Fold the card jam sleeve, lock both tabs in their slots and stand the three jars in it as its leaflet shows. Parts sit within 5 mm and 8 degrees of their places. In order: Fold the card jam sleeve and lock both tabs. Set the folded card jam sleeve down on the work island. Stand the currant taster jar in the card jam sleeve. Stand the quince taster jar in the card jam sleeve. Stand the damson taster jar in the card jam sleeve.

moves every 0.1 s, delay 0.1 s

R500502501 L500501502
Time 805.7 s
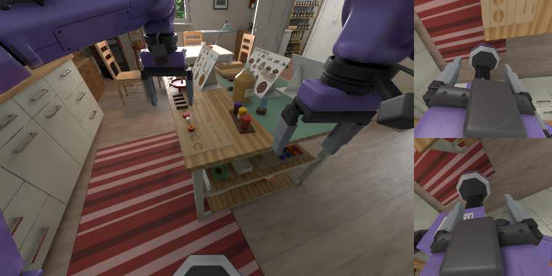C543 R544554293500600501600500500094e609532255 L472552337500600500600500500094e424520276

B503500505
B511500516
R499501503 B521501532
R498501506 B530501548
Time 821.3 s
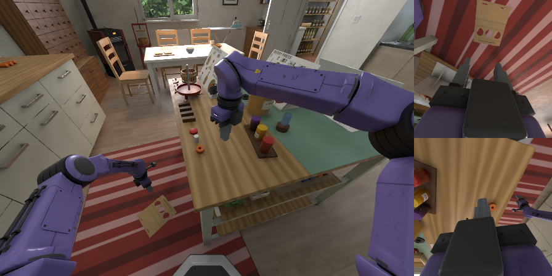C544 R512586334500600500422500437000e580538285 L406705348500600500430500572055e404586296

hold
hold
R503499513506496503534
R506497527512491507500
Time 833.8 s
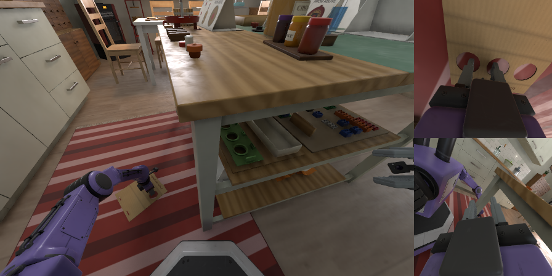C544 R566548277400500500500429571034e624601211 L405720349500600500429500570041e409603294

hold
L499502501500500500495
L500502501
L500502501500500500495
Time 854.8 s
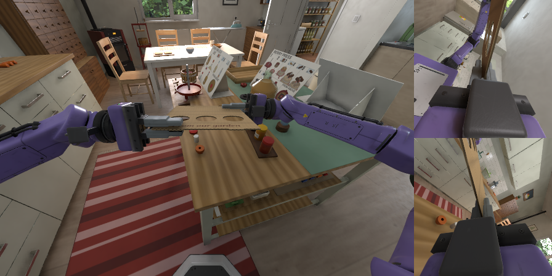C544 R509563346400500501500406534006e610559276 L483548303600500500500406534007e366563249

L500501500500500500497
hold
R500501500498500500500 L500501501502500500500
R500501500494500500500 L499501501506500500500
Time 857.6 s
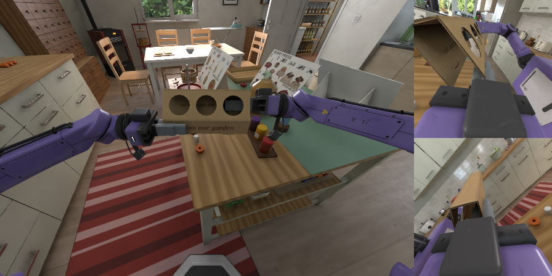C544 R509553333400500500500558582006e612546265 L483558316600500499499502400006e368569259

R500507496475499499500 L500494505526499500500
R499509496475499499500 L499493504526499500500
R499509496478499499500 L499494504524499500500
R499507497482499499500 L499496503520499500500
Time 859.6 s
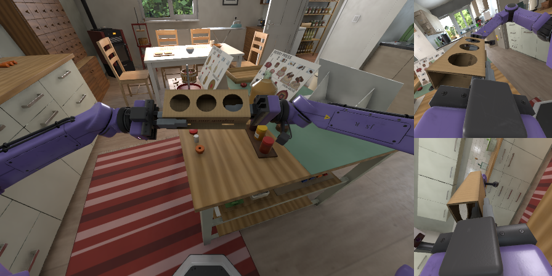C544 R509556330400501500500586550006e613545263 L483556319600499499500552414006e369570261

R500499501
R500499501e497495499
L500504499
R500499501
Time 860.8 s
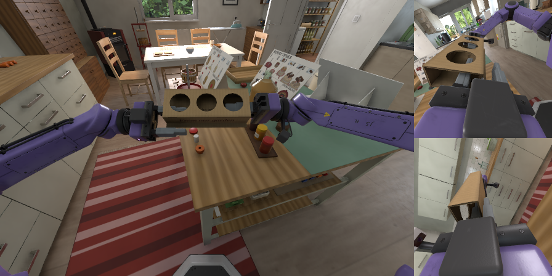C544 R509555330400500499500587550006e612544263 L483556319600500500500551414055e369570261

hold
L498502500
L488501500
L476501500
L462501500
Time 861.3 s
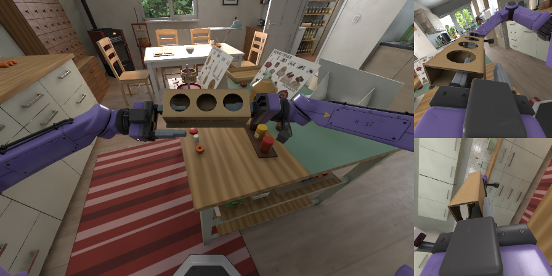C544 R509555330400500499500587550006e612544263 L481556319600500500500551414055e367571258

R499501500499500500500 L454500500501500501500
R499502499492500500500 L455496503504501506500
R499502498484500500500 L461489506508503512500
R500503496474500500500 L475477512514505523500
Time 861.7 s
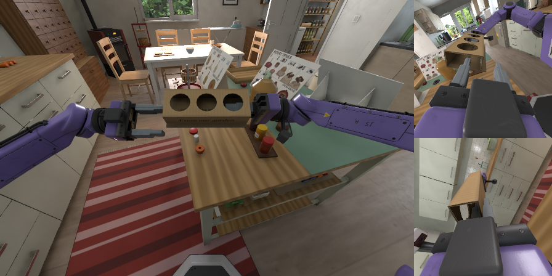C544 R509555330400500499500590545006e612543263 L465555320600504500498554416055e365572251

R500503495468500500500 L488467518520506532500
R501502495469500500500 L499463519524508538500
R501502496476500500500 L506463516524510540500
R501501497487500500500 L514467509522514540500
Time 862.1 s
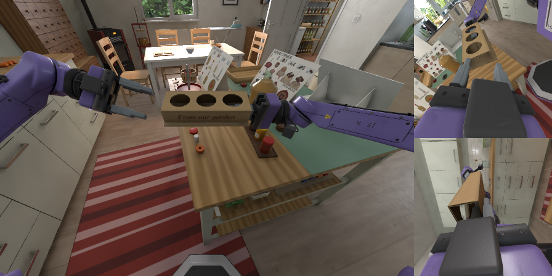C544 R509556328400500499500600505006e612542261 L460542326587549497461566436055e374556264

R500501499495500500500 L521471504520516540500
R500501500 L528478501518519539500
L533485501517521539500
L540497500513523540500
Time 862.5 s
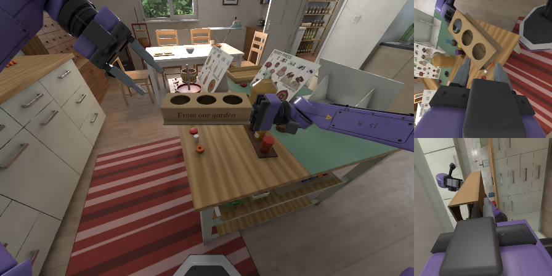C544 R509556328400500499500600500006e611542261 L469532327551586497419547466055e398534275

L545507500510524539500
L544516501508522535500
L536521501506519529500e570481495
L522529500504511518500e536490496
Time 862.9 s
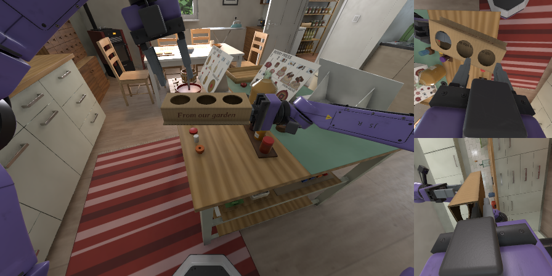C544 R509556328400500499500600500006e611542261 L484536328507600498400507496055e428524277

L509534500502505508500e504500501
L501536500e486508507
L497531501e485508507
L498521501e491505504
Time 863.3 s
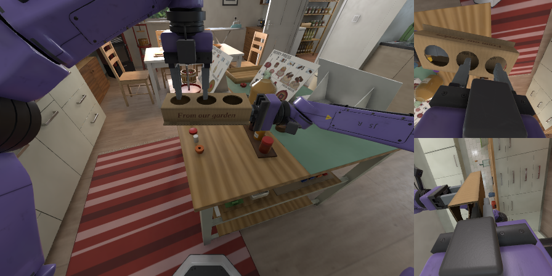C544 R509556328400500499500600500006e611542261 L487546328500600500400500501055e426525279

Le498501502
hold
hold
hold
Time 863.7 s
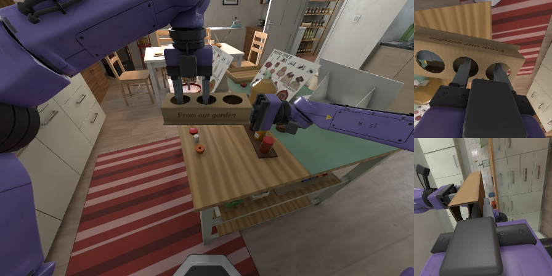C544 R509556328400500499500600500006e611542261 L487550328500600500400500501055e425526279

L498502501
hold
R499501500 L498502501
hold
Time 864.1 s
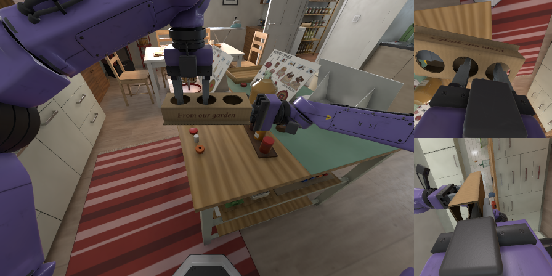C544 R509556328400500499500600500006e611542261 L487550328500600500400500501055e425526279

hold
hold
hold
hold
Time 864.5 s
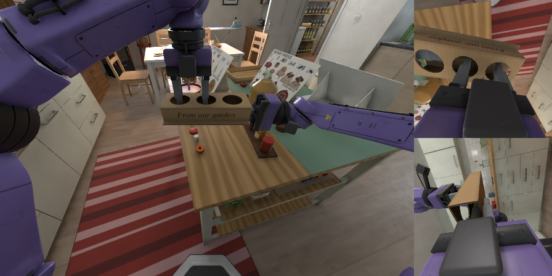C544 R509556328400500499500600500006e611542261 L487550328500600500400500500055e425526279

L499502500500500500495
L499502500
L499502500500500500495
hold
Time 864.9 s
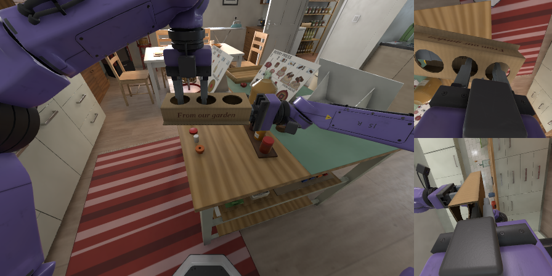C544 R509556328400500499500600500006e611542261 L487550328500600500400500500045e425526279

L500501500500500500495
hold
L499502500500500500495
hold
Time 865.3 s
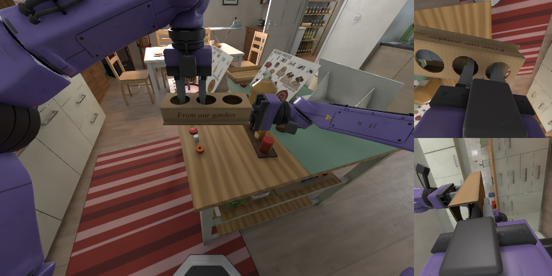C544 R509556328400500499500600500006e611542261 L487550328500600500400500500035e425526279

L499502500500500500495
hold
L499501500500500500495
hold
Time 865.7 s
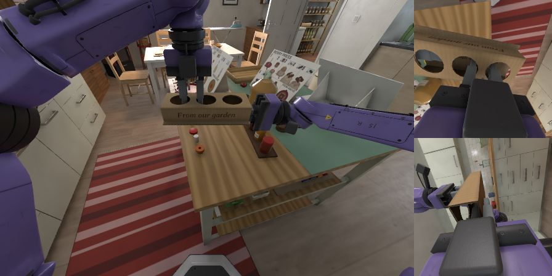C544 R509556328400500499500600500006e611541261 L487550328500600500400500500025e425526279

L499501500500500500495
hold
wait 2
L498501500500500500495
hold
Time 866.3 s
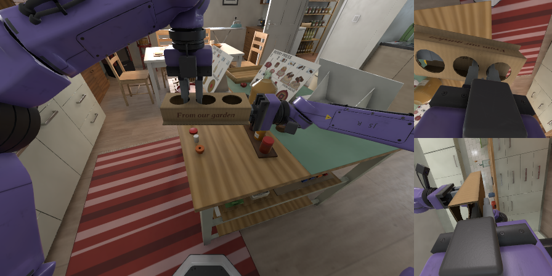C544 R508556328400500499500600500006e611541261 L487550328500600500400500500023e425526279

hold
R499501500
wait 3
R500501500500500500518
hold
hold
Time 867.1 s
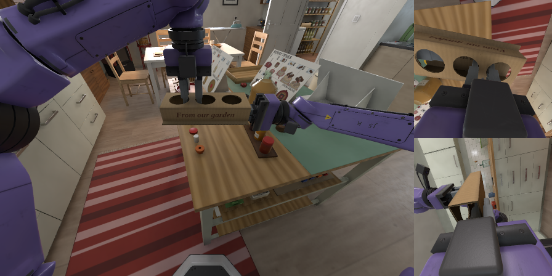C544 R508555327400500499500600500024e611541261 L487550328500600500400500500023e425526279

hold
R504502500
R515502501
R529502501
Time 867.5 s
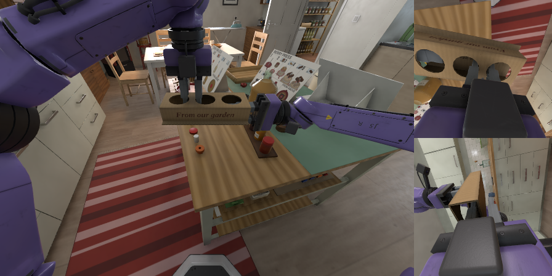C544 R511556327400500499500600500024e612542260 L487550328500600500400500500023e425526279

R541501501
R548501501 L502505500500497500500
R550501502 L507513503500489500500
R548505503502497497500 L514524507500479500500
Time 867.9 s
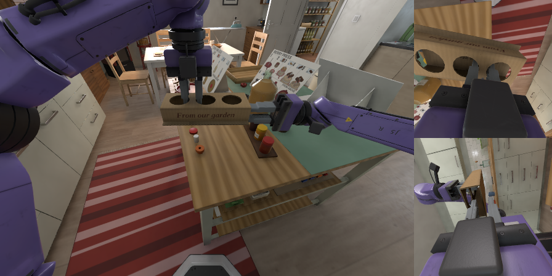C544 R530556328400500499500600501024e619548253 L489553329500600500400500492023e426526280

R541511505509491490500 L522537512500467500500
R534518509517483483500 L528546516500458500500
R525524512524476475500 L531551518500453500500
R520529515527472471500 L532553519501450500500e531508508
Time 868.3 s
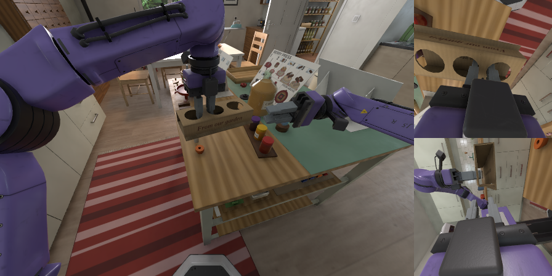C544 R543562331405525480520595525024e615546259 L499569334499600499419499441023e434528282

R517531517529471468500 L532554519501449499500e534511509
R518531519530470468500 L532554518501449499500e536514508
R520530520531470468500 L533554517501450499500e539517507
R521530522531469468500 L531554516501453500500
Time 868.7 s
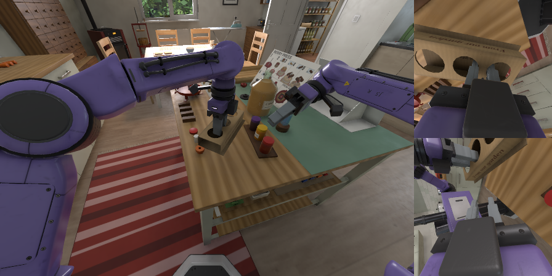C544 R550572337431565468535569563024e601539272 L510587340499600499465499406023e448533285

R522529523530470468500 L525553513501461500500
R522528524530470468500 L517550509501473499500
R522527525530470468500 L509548505501486499500
R519527524528472471500 L504544502
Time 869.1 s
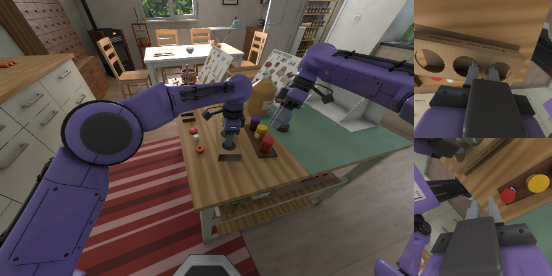C544 R559583346475595481523525594024e593535275 L518606344499600500504500400023e457541287

R515528520523478477500 L501538501
R510530514516485485500 L500530501
R505531508508493492500 L499522500
R502526504 L499515500
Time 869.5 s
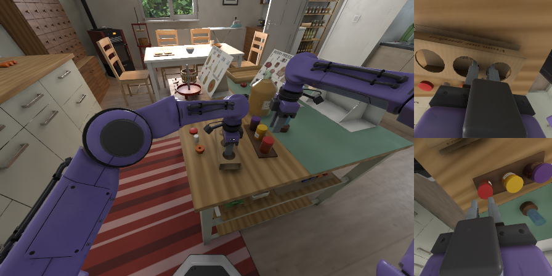C544 R563593352499600499505501600024e594535274 L518618344500600500504500400023e458544290

R499516501 L499509500
L499505500
hold
hold
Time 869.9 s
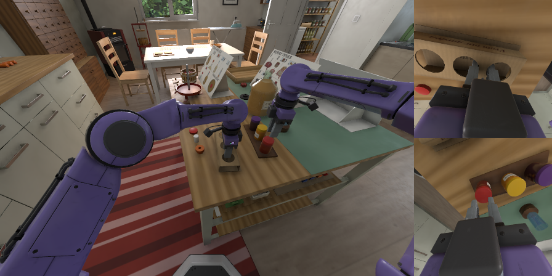C544 R563597352500600500505500600024e595536275 L518620344500600500504500400023e458545290

L500501500
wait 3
R500501500
L500500500
R500501500
hold
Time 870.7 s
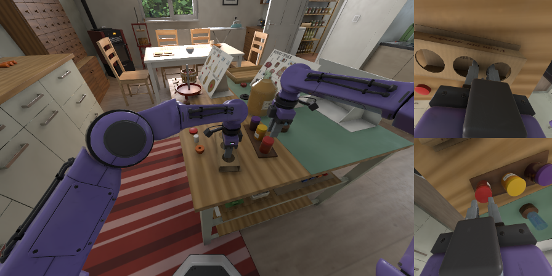C544 R564597352500600500505500600024e595536275 L518620344500600500504500400023e458545290

L500501500
hold
R500501500500500500540 L500501500500500500540
L499501500500500500540
L499501500500500500523
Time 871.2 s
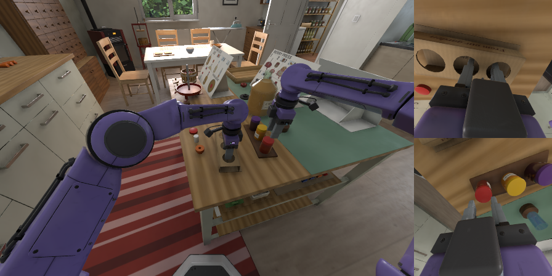C544 R564597352500600500505500600064e595536275 L518620344500600500504500400064e458545290

hold
hold
R499508500 L500493500
R500516500 L500482500
R501524500 L496470498
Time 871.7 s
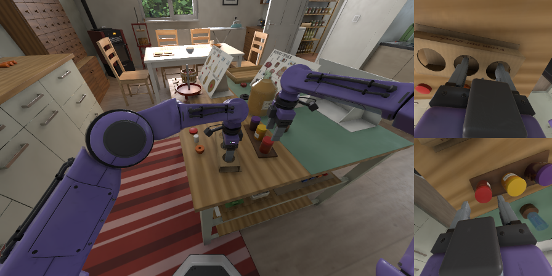C544 R564599352500600500505500600064e595536275 L519617344500600500504500400064e458544289

R501527501 L489464496
R500527501 L473470490e472473491
R500524500 L455481484e456468488
R499517500 L441493479e445467484
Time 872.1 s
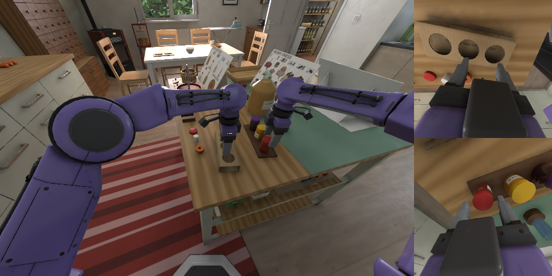C544 R564609352500600500505500600064e596539277 L510605341500600500504500400064e448534286

R499508500 L435498477e442470480
L434500476e442475478
L435501475e443481475
L437502476e446486474
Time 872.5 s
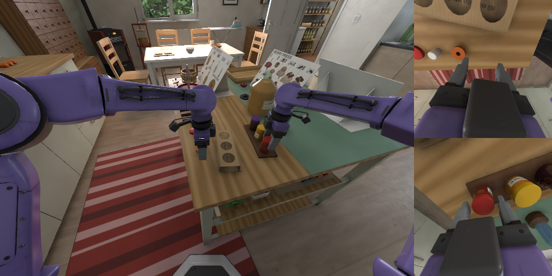C544 R564611352500600500505500600064e596540277 L486604332500600501504501400064e427525278

L439502477e450491473
L448502481e458495475
L460502485
L476502491
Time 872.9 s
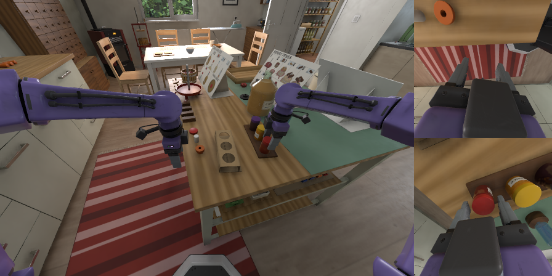C544 R564611352500600500505500600064e597540277 L467604325501600501504501400064e410523269

hold
hold
hold
hold
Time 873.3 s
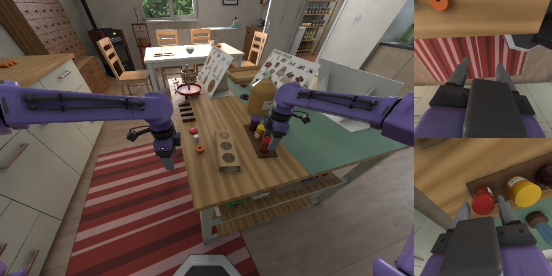C544 R564611352500600500505500600064e596540277 L464604324500600500504500400064e408523268

hold
R499501500500499500495
hold
hold
R500501500500500500495
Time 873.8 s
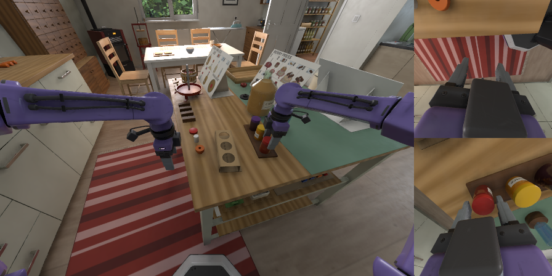C544 R564611352500600500504500600059e596540277 L464605324500600500504500400064e408523268

hold
R500501500500501500495
hold
R500501500500500500495
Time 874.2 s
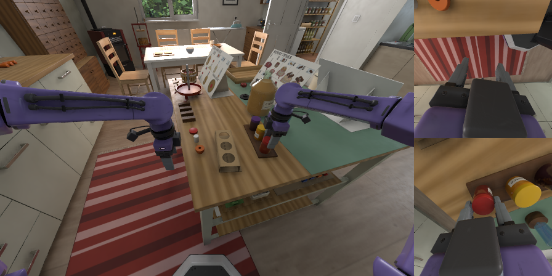C544 R564611352500600500504500600049e596540277 L464605324500600500504500400064e408523268

hold
R499501500500500500495
hold
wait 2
R500494500
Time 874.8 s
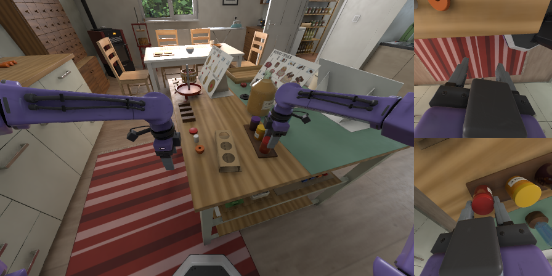C544 R564611352500600500504500600047e596540277 L464605324500600500504500400064e408523268

R499484500
R497474499
R492469497500502499500e494488494
R479475492500515499500
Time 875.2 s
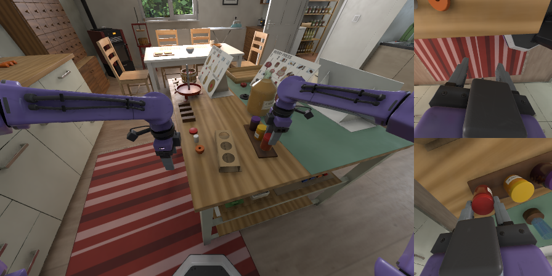C544 R562601352500600500507500600047e595537275 L464605324500600500504500400064e408523268

R465484487500530500500
R452493482500541500500
R445497479500546500500
R441500477500548500500e459473492
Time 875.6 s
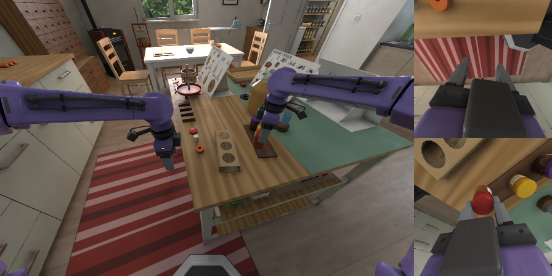C544 R547598346500600500550499587047e585527273 L464605324500600500504500400064e408523268

R441501477500549500500
R443501478500547501500
R447501480500544501500
R459504484500534501500
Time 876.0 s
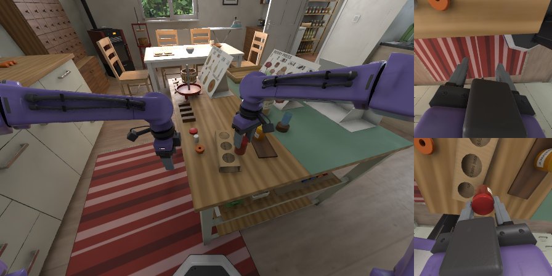C544 R526598338500600501591499542047e567519269 L464605324500600500504500400064e408523268

R473507490500522500500
R487507495500511500500
hold
hold
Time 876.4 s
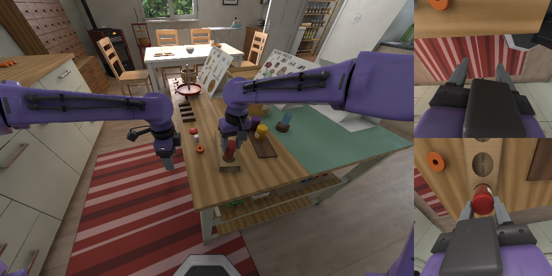C544 R519600335501600500598499522047e560517268 L464605324500600500504500400064e408523268

hold
hold
R500503500
R501505500
R501507499
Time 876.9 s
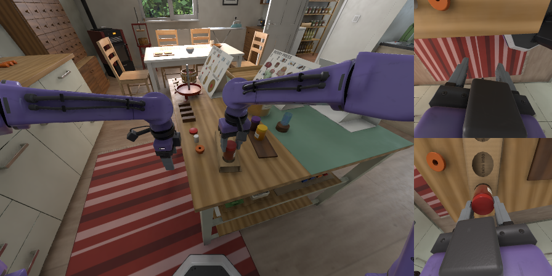C544 R519601335501600500598499522047e560518268 L464605324500600500504500400064e408523268

R500507499
R500507500
R500507500
R500507500
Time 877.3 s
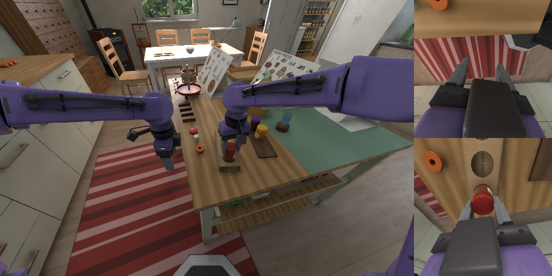C544 R519604335501600500598499522047e560518269 L464605324500600500504500400064e408523268

R499507500
R499506500
R500507500
R500507500
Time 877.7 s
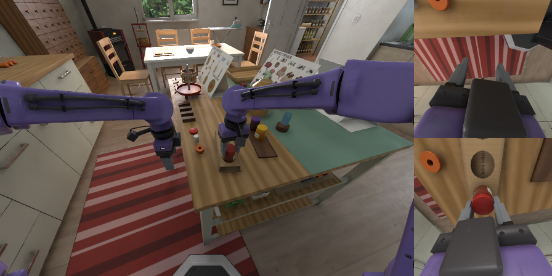C544 R519606335501600500598499522047e560518270 L464605324500600500504500400064e408523268

R500507500
R500507500
R500507499
R500507500
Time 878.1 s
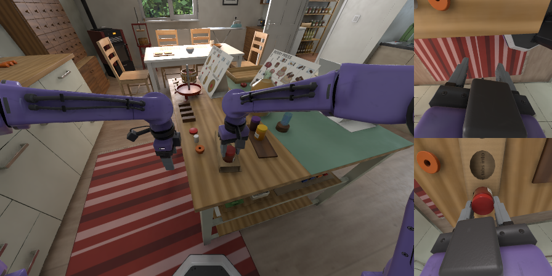C544 R519609335501600500598499522047e559519271 L464605324500600500504500400064e408523268

R499507500
R500507500e504502502
R500507500e504501502
R500507500
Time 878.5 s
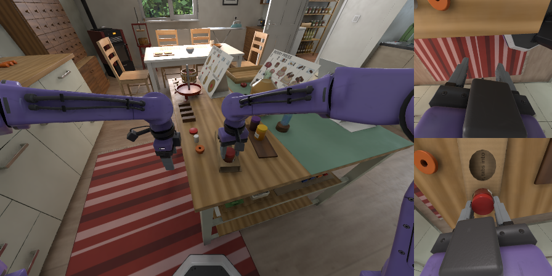C544 R519611335501600500598499522047e560520272 L464605324500600500504500400064e408523268

R499507500
hold
R499503500
hold
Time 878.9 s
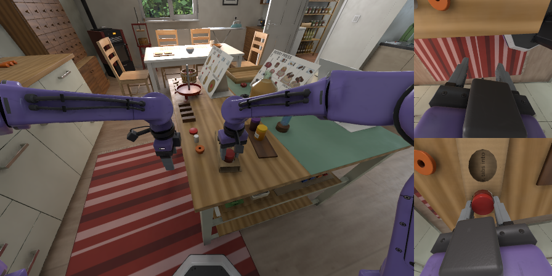C544 R519613335501600501598499522047e560520273 L464605324500600500504500400064e408523268

hold
R500502500500500500517
hold
hold
hold
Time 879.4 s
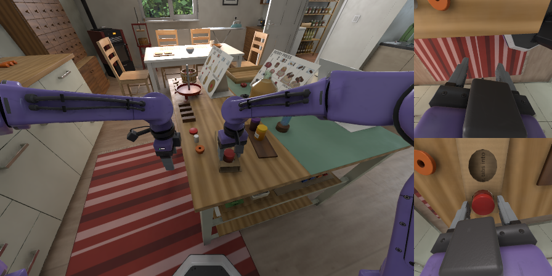C544 R519613335501600500598499522064e560520273 L464605324500600500504500400064e408523268

R500498500
R500490500
R500480500
R501472501
R505469504
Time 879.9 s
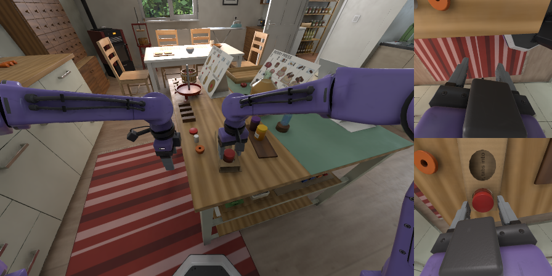C544 R519608335501600501597499522064e561519270 L464605324500600500504500400064e408523268

R514472512500502500500
R524479522500505500500
R535490532499507500500
R543498538499508500500
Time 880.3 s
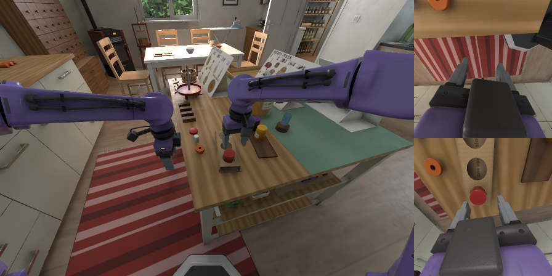C544 R527597342500600500599500517064e564519271 L464605324500600500504500400064e408523268

R547501542500508500500
R549502543500508500500
R549502543500508500500
R548502542501508500500
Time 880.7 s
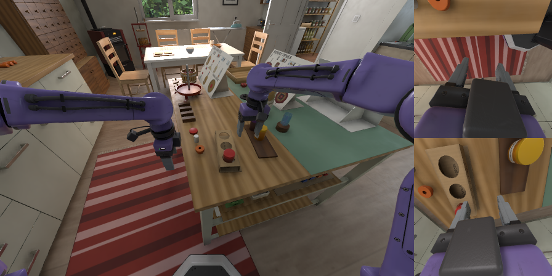C544 R543597356500600499600500508064e568527279 L464605324500600500504500400064e408523268

R545502540501508500500
R539502535501507500500
R530502528501505499500
R520502519501503499500
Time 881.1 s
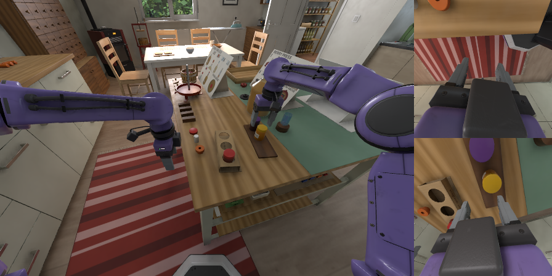C544 R561597371499600500600501498064e570537288 L464605324500600500504500400064e408523268

R510501510
R503501504500501500500
hold
hold
